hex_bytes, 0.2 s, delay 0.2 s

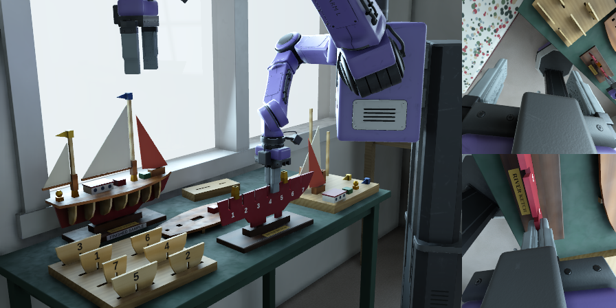R 112 466 1471, 0 100 0, -69 0 72, 5. L -174 79 1049, 0 100 0, 18 0 98, 94. Base. Camera 598, 0 24 97, 100 2 0

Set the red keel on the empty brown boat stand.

7FF800837800800800FFF800800800800800800000800800800
